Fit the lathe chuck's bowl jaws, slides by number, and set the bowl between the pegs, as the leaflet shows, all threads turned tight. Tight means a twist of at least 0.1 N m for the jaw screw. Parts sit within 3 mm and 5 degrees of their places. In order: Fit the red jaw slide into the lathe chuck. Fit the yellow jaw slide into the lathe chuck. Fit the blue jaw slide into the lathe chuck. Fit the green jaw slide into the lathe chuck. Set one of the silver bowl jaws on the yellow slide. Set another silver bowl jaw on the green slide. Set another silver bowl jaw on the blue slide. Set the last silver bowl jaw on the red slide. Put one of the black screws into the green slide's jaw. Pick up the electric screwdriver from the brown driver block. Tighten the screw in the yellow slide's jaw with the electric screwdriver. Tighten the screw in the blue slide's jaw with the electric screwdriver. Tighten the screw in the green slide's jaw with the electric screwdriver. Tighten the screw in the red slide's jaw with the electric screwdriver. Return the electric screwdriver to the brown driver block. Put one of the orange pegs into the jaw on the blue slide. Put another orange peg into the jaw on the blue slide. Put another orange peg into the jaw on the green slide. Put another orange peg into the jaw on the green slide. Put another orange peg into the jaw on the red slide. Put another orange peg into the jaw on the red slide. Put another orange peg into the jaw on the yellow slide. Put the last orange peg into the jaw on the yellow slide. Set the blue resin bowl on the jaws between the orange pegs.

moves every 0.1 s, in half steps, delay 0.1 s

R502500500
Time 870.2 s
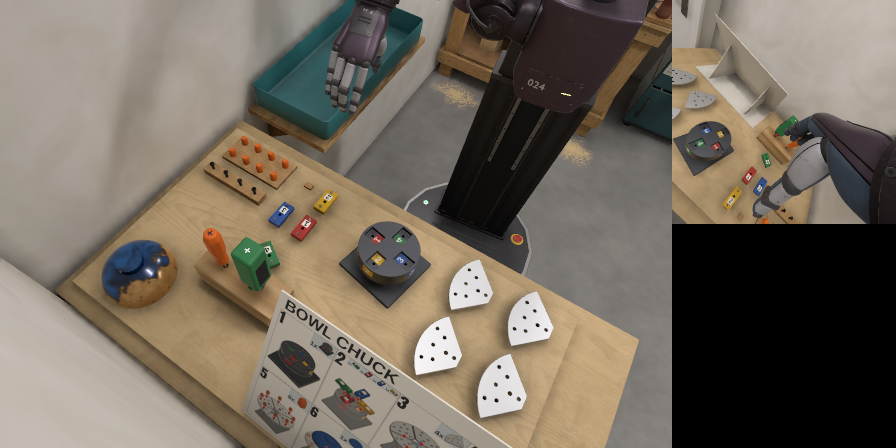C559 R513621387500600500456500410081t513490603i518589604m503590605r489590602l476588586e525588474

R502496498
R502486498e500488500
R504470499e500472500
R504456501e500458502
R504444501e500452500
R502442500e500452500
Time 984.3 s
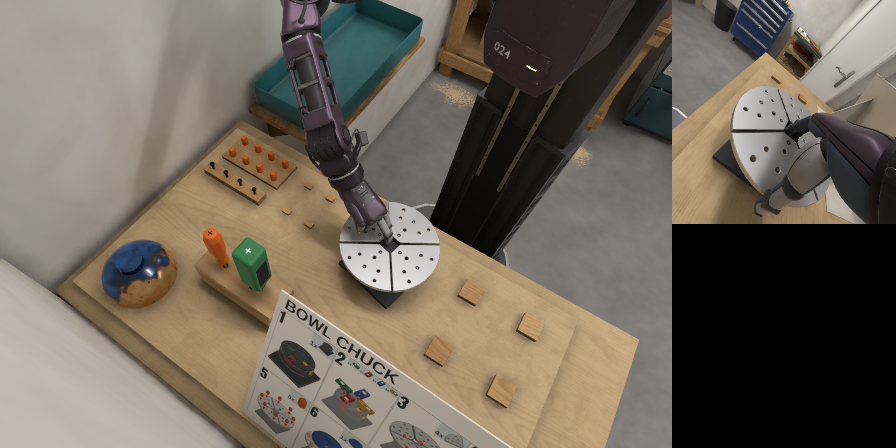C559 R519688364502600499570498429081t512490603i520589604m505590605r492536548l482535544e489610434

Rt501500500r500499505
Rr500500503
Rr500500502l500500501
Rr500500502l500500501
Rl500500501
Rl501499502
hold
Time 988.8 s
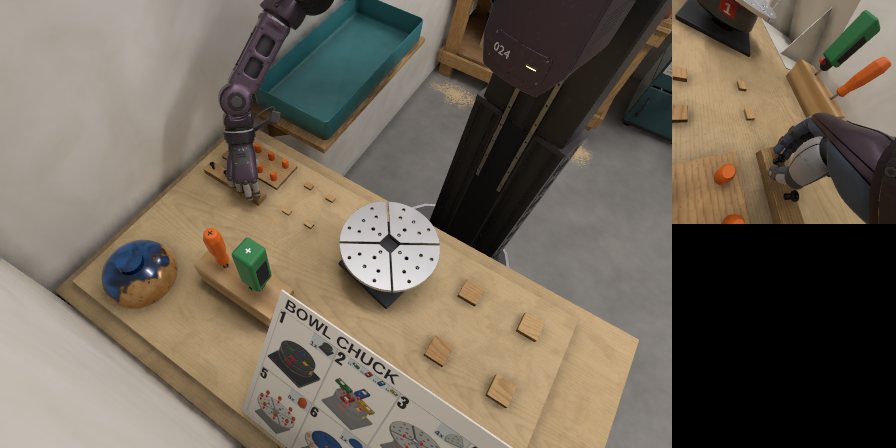C559 R457705396500600500511500401013t513526604i520551606m505552605r492534555l482533550e490623458

Rt500504500i500498500
Rt500502499i500497499
Rt500502499m500499499r500500499l500500499
Rm500499499r500500498l500500498
Rt500501500r500500498
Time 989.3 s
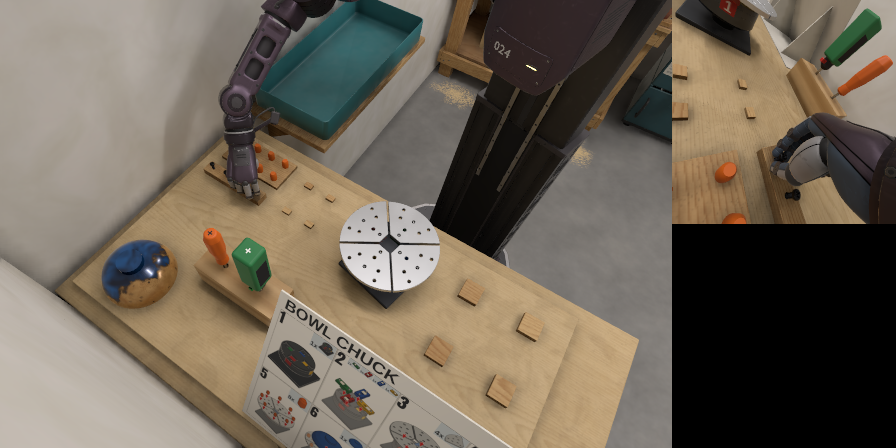C559 R457705396500600500510500401004t513530604i520546605m505548605r492534555l482533550e490624458

Rt500500501i500501501m500500501r500500501l500500501
Ri499500500m500500501r500500501l500500501
Ri500501500r500500502l500500502
R502494498r500500501
R504482499
R504470499
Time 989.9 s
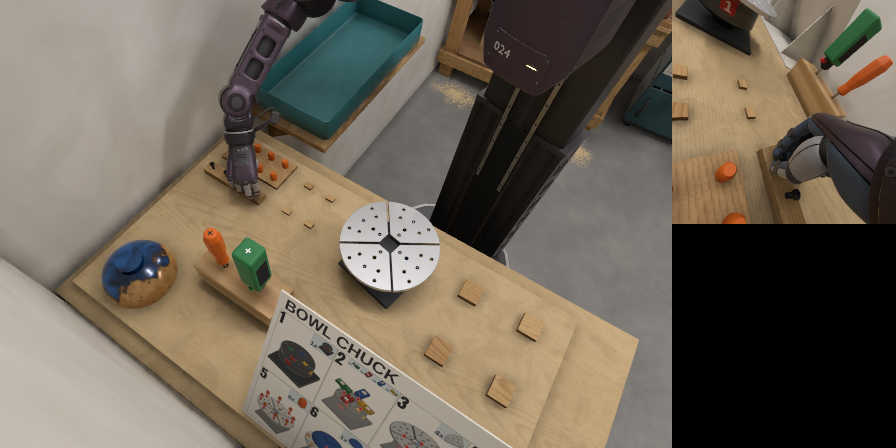C559 R457705396500600500510500401004t513531604i520547605m505547605r492534556l482533550e490624458

R506462499
R515458492
R537452479
R561448464
R579444452e490438499
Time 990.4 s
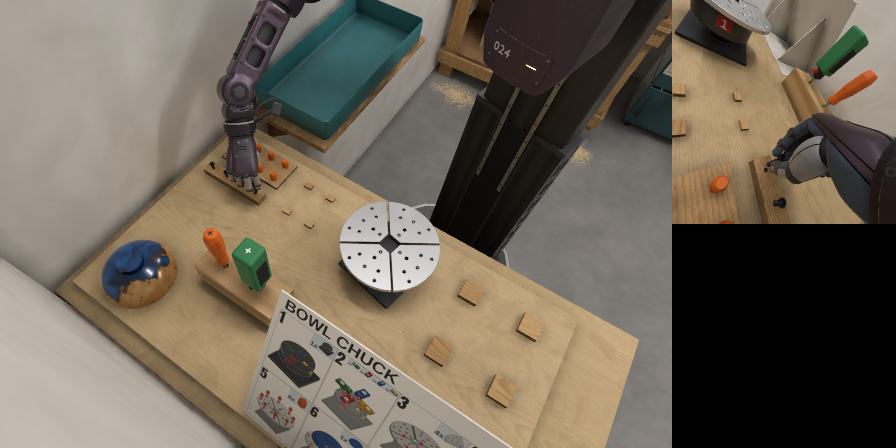C559 R459697395500600500510500401004t513531604i520547605m505547605r492534556l482533550e489617462

R590444447
R594448444e491438473
R596450444500500498500e494452471
R596454442e496462465
R598456442500500498500e498476466
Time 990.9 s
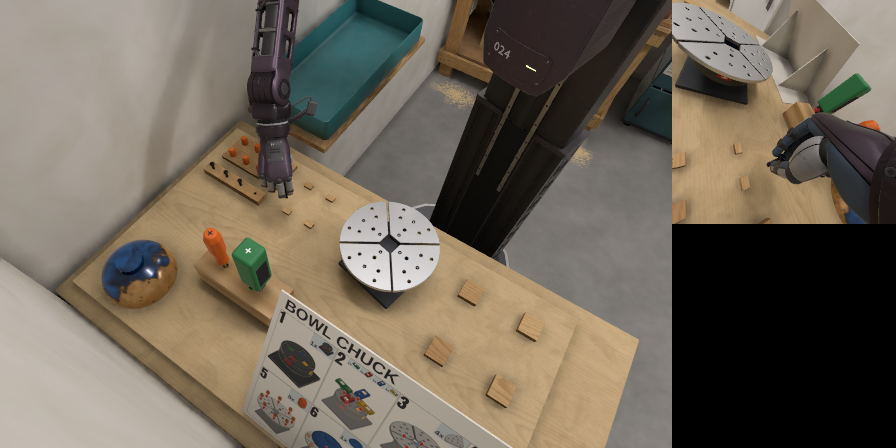C559 R479684382499600500511500401004t513531604i520547605m505547605r492534556l482533550e487602458

R601458441
R601462441
R599462440
R599468440e500526454
R599472440e504528442
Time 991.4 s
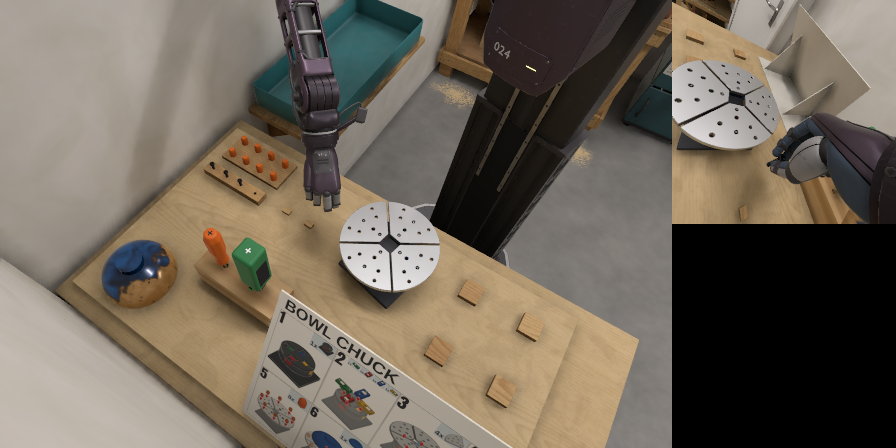C559 R502675368500600500511500401004t513531604i520547605m505547605r492534556l482533550e486598448

R601476439e509520429
R601484439
R603492439
R594512444
R583528452
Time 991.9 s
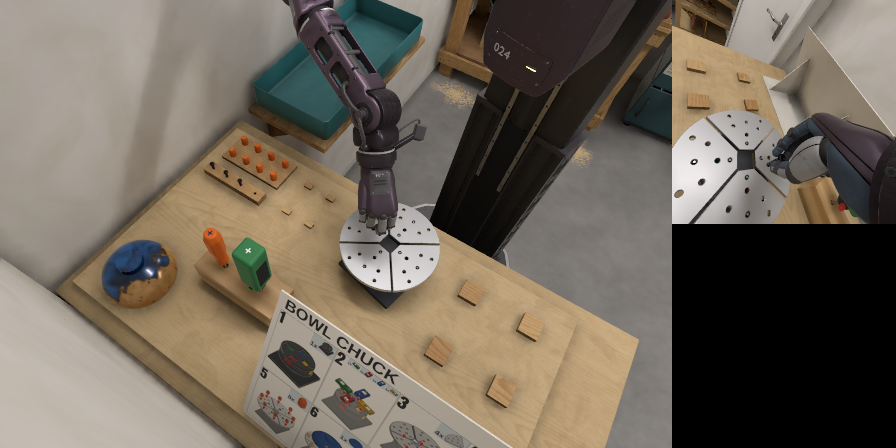C559 R526670353500600501511501401004t513531604i520547605m505547605r492534556l482533550e489604430

R555538469
R528534484
R509524495
R504512501
hold
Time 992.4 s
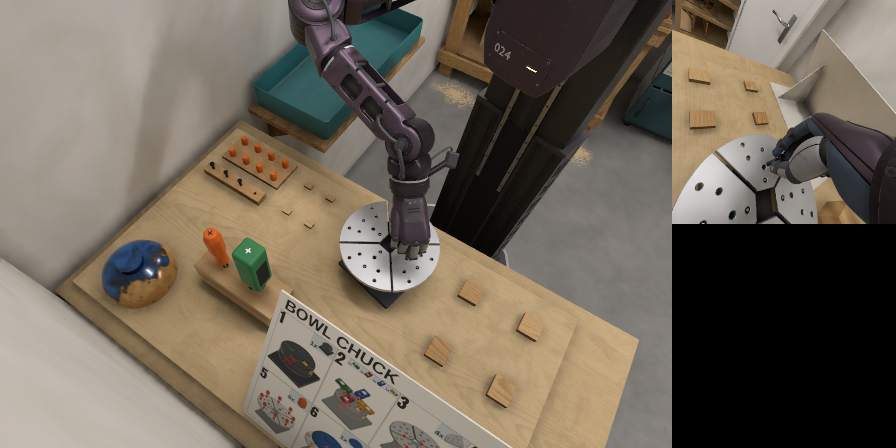C559 R537677346500600500511500401004t513531604i520547605m505547605r492534556l482533550e494612419

hold
hold
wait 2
R500506500
R498512500
R498520500e502506498
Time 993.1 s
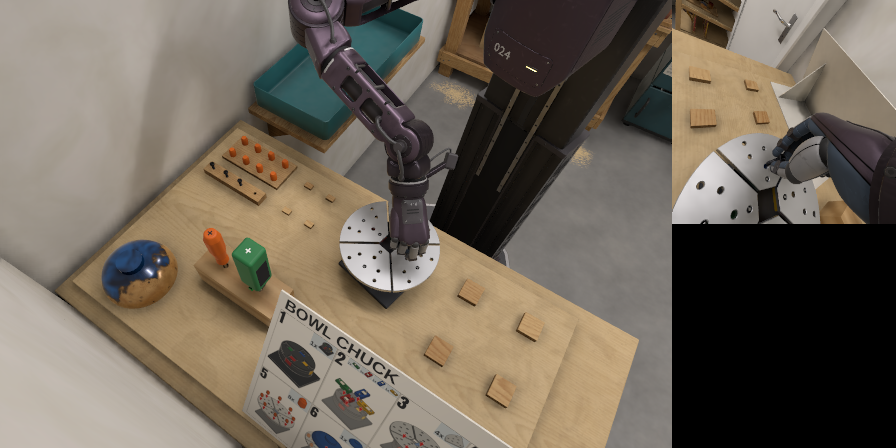C559 R537678346500600500511500401004t513531604i520547605m505547605r492534556l482533550e494613419

R502520498
R504516499
hold
hold
hold
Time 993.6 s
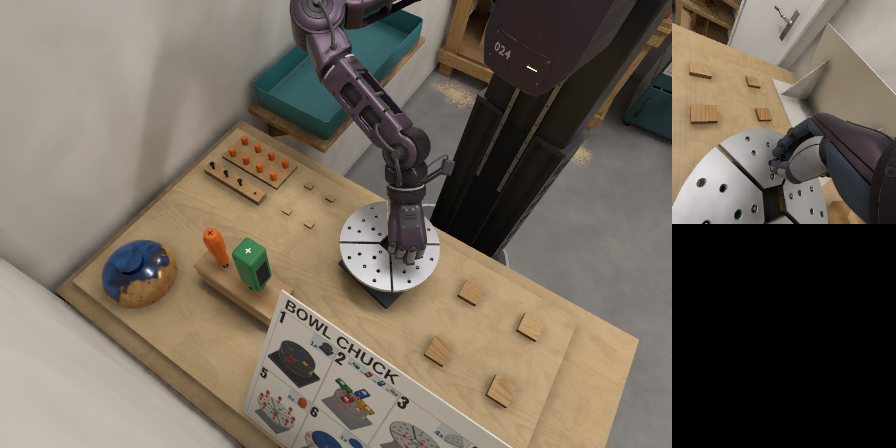C559 R537682346500600500511500401004t513531604i520547605m505547605r492534556l482533550e494614419

hold
R502508498
R504518497t500494500i500506500m500506500
R504518499t500493500i500507500m500507500
hold
hold
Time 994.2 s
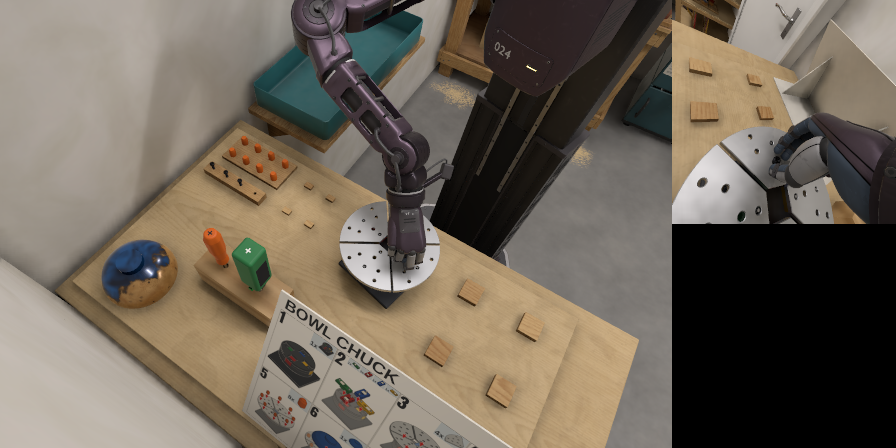C559 R537684346500600500511500401015t513526604i520553605m505553605r492534556l482533550e495616419

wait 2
R502496498
R500484500
R496472503t500499500i500501500m500501500
R473470519500506500500
R449478534500510500500m500501500
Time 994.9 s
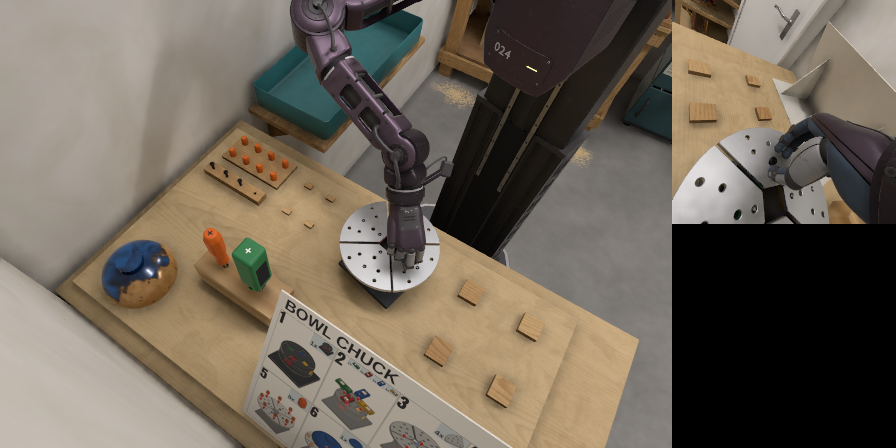C559 R536682346500600500511500401018t513524604i520555605m505555605r492534556l482533550e494615419

R421488552500514500500
R403494562500516500500e470480589
R396500567500518500500e473476595
R397504565500518500500
R399508565502518502500
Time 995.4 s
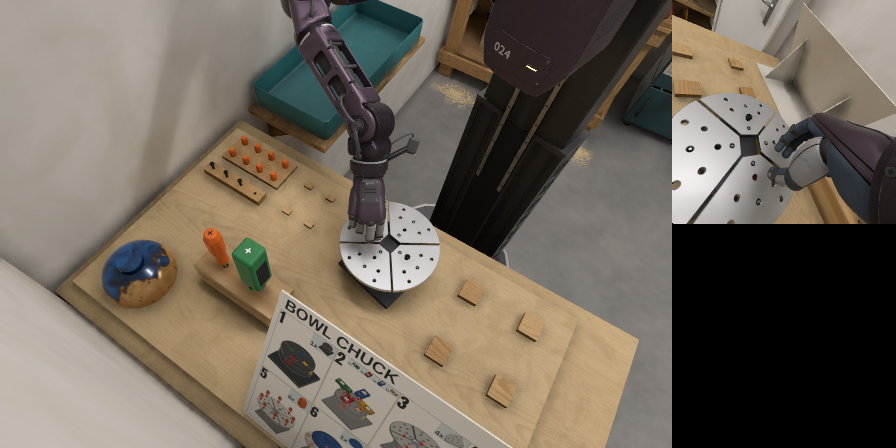C559 R520679356500600500501500400020t513523604i520555605m505555605r492534556l482533550e488610437

R397510565502518502500
R397512565500518500500
R397514565500518500500e501486569
R399514565500518500500e503484557
R397516565502518502500e504484549
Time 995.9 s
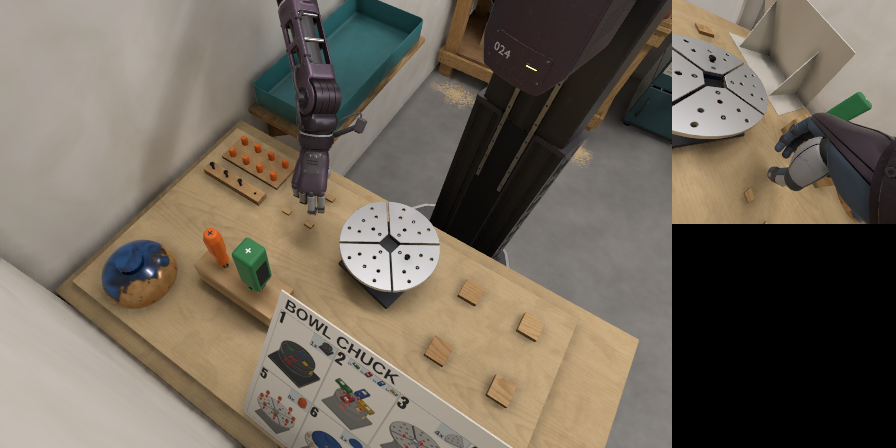C559 R492681374500600500485500401020t513523604i520555605m505555605r492534556l482533550e487607456

R399520563500518502500
R397522563500518502500e506506535
R399528563500518500500e506512531
R401532564502518500500e507522525
R405538562502518502500
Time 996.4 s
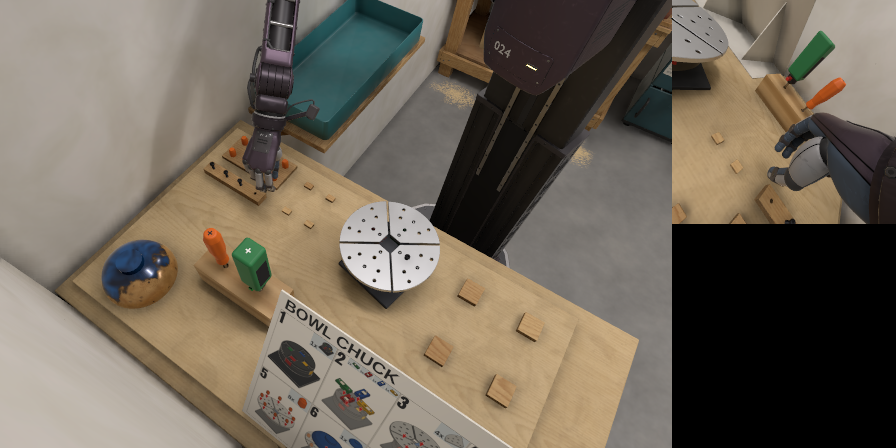C559 R470686388500600500471500404020t513523604i520555605m505555605r492534556l482533550e488606466

R414542555500516502500
R438542540500510502500
R465538524500506500500
R487524508
R496512501
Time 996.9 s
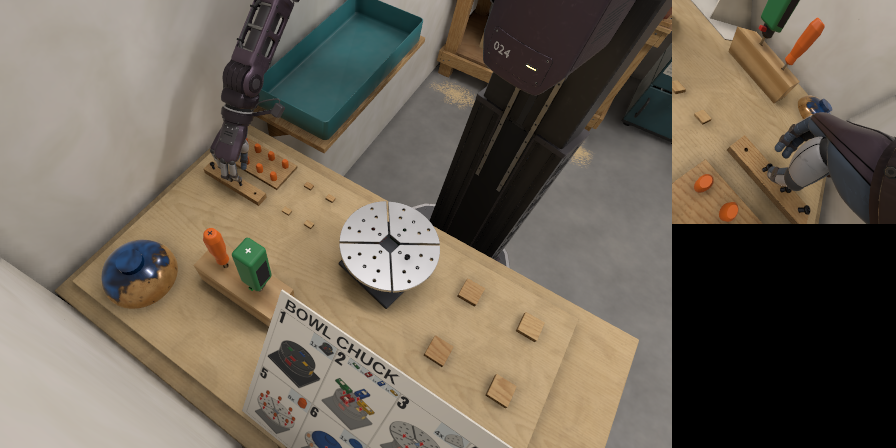C559 R449696402500600500460500408020t513523604i520555605m505555605r492534556l482533550e489615468

R500502498500500502500
hold
hold
R504498501
hold
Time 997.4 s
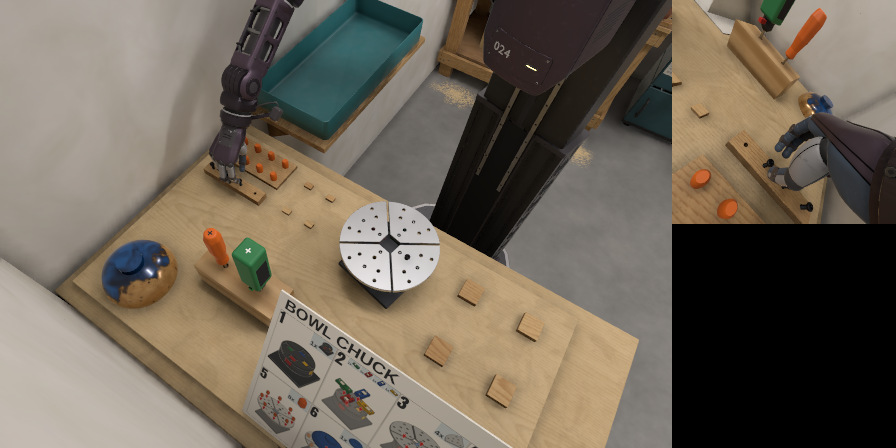C559 R448698402500600500459500409020t513523604i520555605m505555605r492534556l482533550e489616467

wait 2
R504514499
R504530499
R504536501
R504528501t500505500i500495500m500495500
R504516501
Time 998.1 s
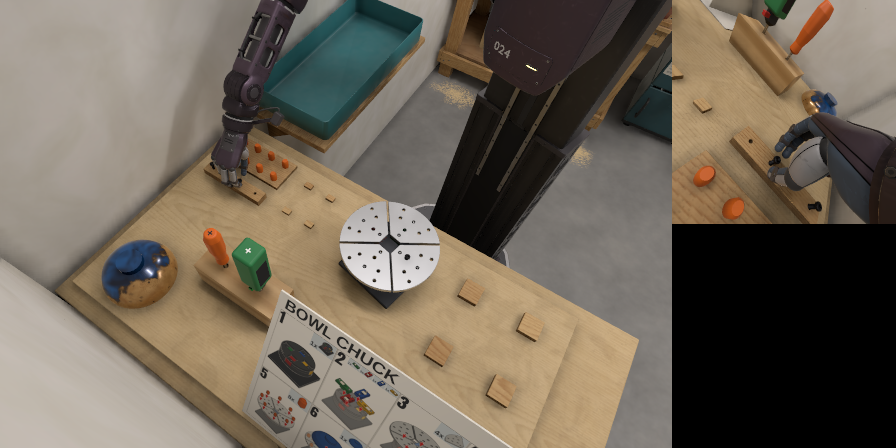C559 R448702402500600500459500409020t513523604i520555605m505555605r492534556l482533550e490620466

R504508499t500505500i500495500m500495500
Rt500504500i500496500m500496500
Rt500502499i500499499m500498499r500500499l500500499
R502498500t500503499i500498499m500498499r500500498
Rt500501500i500499500r500500499
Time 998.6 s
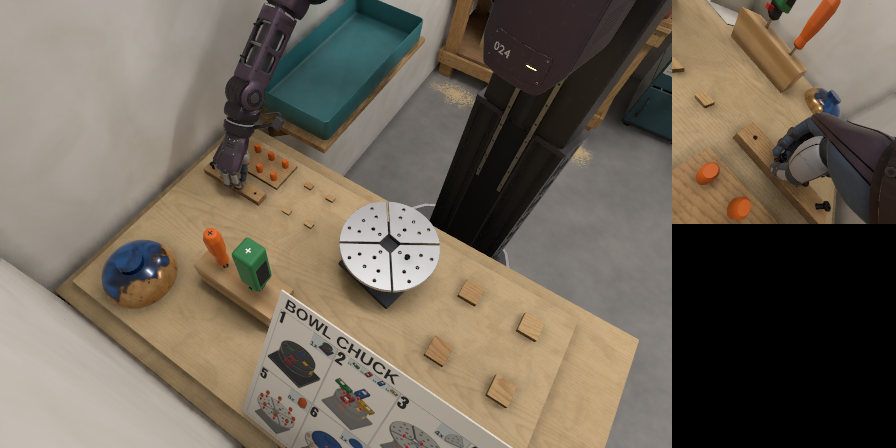C559 R448705402500600500459500409006t513530604i520549605m505548605r492534555l482533550e490622465

Rt500501500m500499500
Rr500500499l501500499
Rt500501500
Ri500499500r500500498l500501499
Rt500498500i500501500m500501500r500500502l500500501
R504490499t500501500i500499500m500499500r500500501l500500501
R504478499m500499500l501500500
R504464499r500500499l500500499
R506456499t499499500i500501500m500501500r500500501l500500501
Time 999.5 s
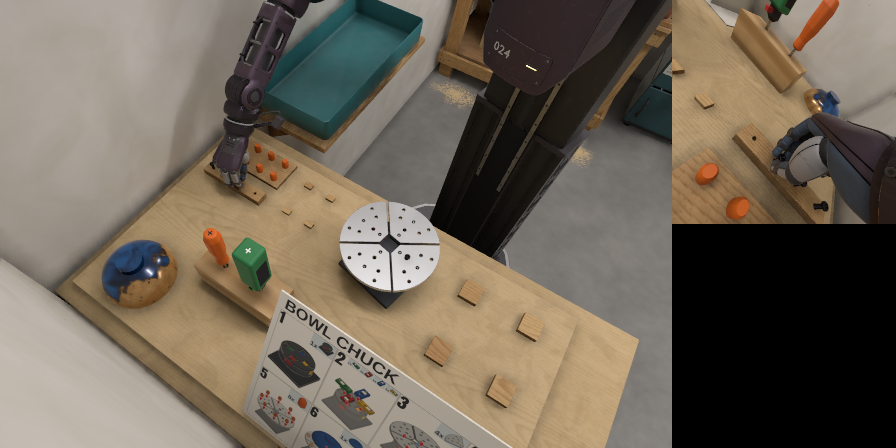C559 R448704402500600500459500409003t513532604i520547605m505547605r492534554l482533549e490621466

R521450491500496500500i500501500e494456513
R547442480500492500500
R573440467500488498500
R590442461500486498500t500502500i500499500m500499500e501466520
R600450457500484500500r500500498l500500499
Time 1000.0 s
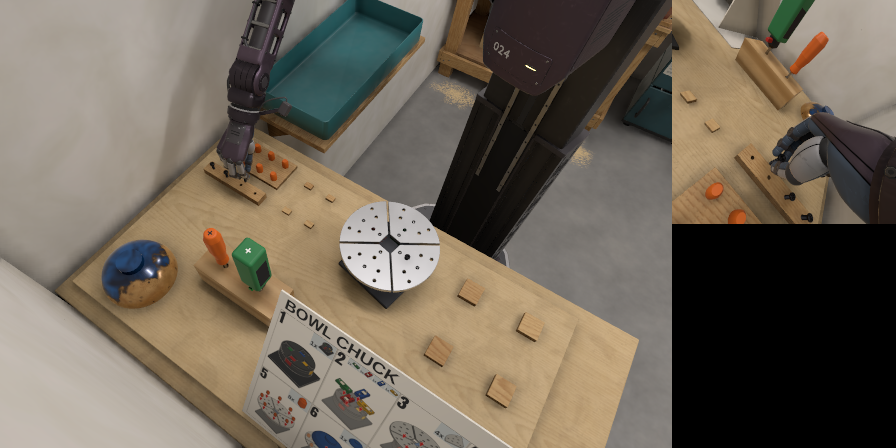C559 R455692399500600500464500407005t512531604i520548605m505548605r492534555l482533550e489609469

R605454455500484500500l500500498
R605460453500482500500t500502500i500499500r500500498
R605462453500482500500m500499500
R607468451500482500500i500499500
R607470453500482498500
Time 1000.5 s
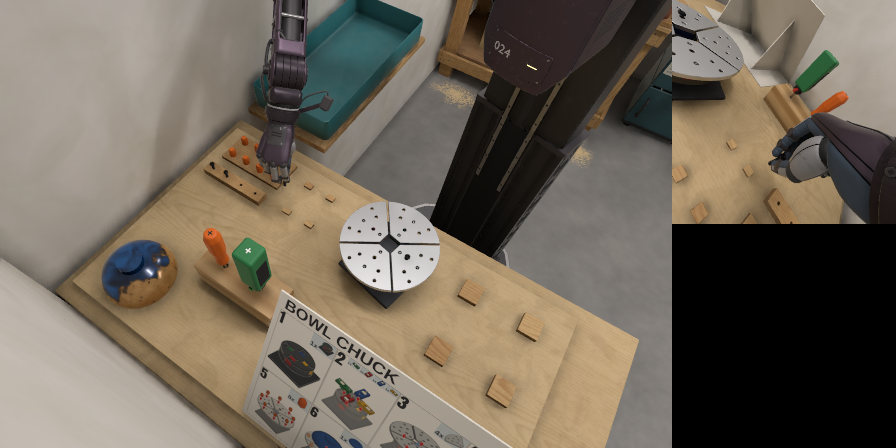C559 R479681388499600500477500403002t512532604i520547605m505547605r492534553l482533548e489607470

R607474453500482498500i500498500e491496461
R609474452500482498500m500499500e491496448
R607478451500482500500r500500501e491502442
R609480452500482500500l500500501
R609486452500482500500
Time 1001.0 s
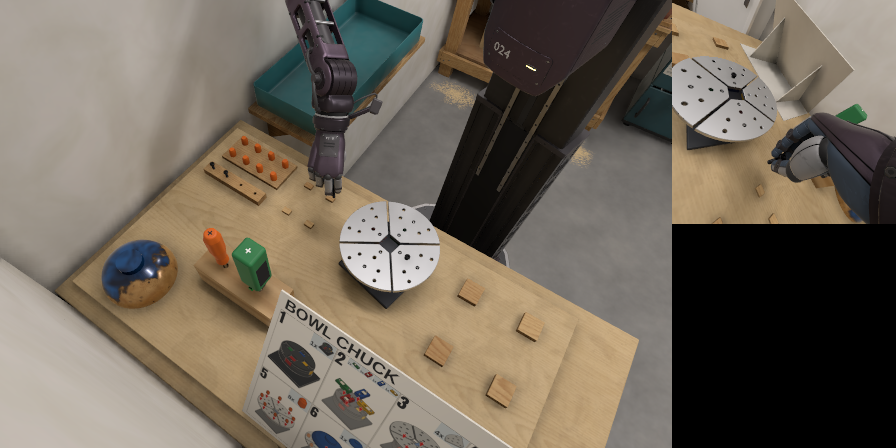C559 R504675377500600500491500400002t512532604i520546606m505547605r492534553l482533548e487607460

R611488452500482498500
R607496451500482498500t500501500i500500499
R603506455500482500500
R586516463500484500500
R557524477500490500500
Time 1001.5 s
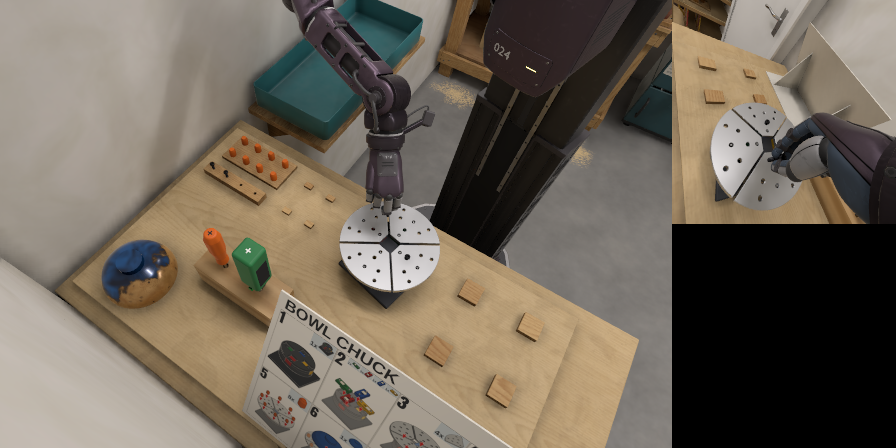C559 R530673365500600500506500400001t512532605i520546605m505547605r492534554l482533549e488612440

R528522488e509516475
R513516496
hold
hold
hold
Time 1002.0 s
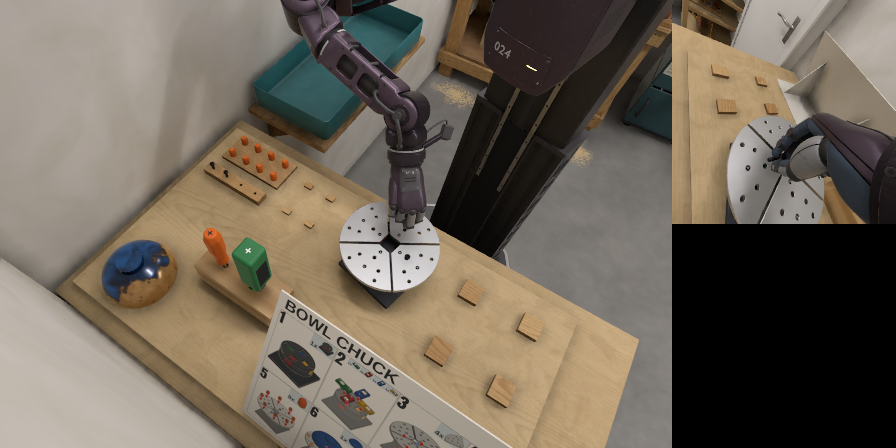C559 R537677362500600500510500401001t512533605i520546605m505547605r492534554l482533549e490616433

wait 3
R497504504
R495508507
R495510507
R499510504
R502514498
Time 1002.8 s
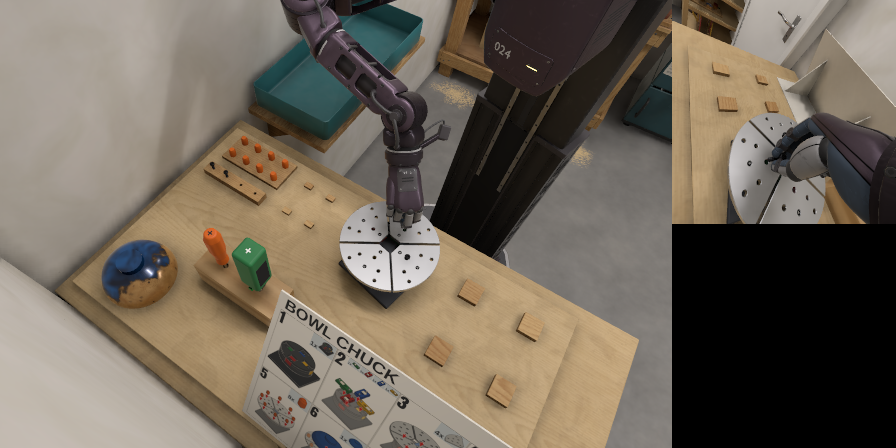C559 R536678363500600500510500401001t512533605i520546605m505547605r492534554l482533549e490617434

R504518497
R504514497
hold
hold
hold
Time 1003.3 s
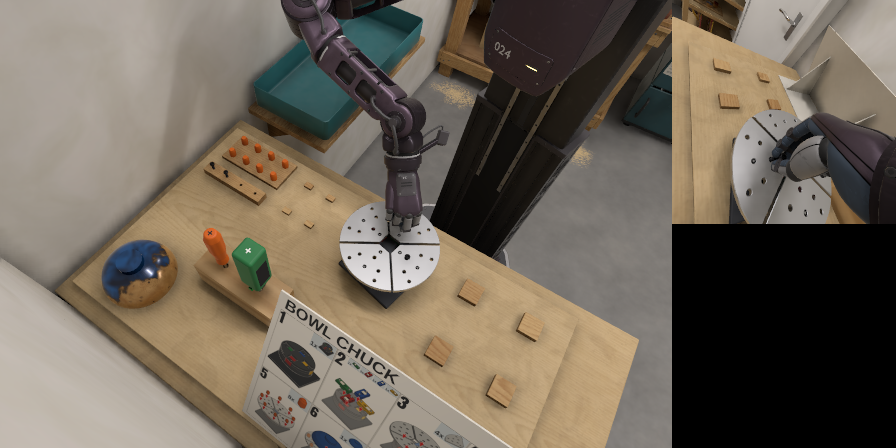C559 R536682363500600500510500401001t512533605i520546605m505547605r492534554l482533549e490619434

hold
R505510495
R506518489t500500499
R505518491t500498500i500502501m500502500r500500501
Rt500494500i500506501m500505500l501500501
Rt500492500i500508500m500508500r500500501
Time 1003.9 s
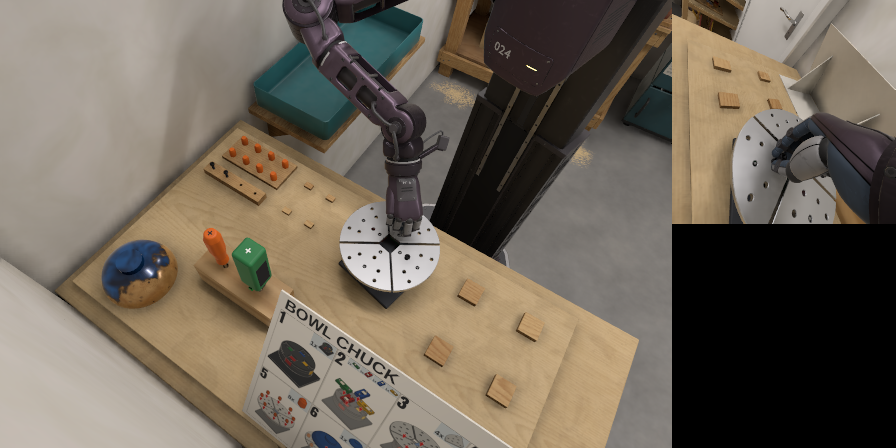C559 R537684361500600500510500401002t512532604i520546605m505547605r492534554l482533549e491621433

R502500500l500500501
hold
hold
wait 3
R502496500
R502484500
